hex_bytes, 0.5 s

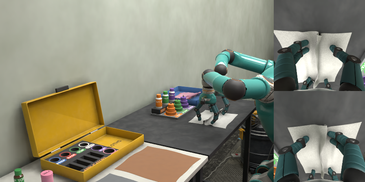R 445 579 1791, -3 100 1, 83 3 -55, 53, tips 0 -37 145, 12 30 146, -12 37 146. L 350 578 1647, -3 100 1, -83 -3 55, 56, tips 0 37 145, 12 -36 147, -12 -36 147. Base. Camera 597, -1 24 97, 100 3 0

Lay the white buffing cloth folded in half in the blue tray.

8057CB7FB8008008008E18008008008008768108007F180280187780080080080097680080080080080080080080F7F5800800800
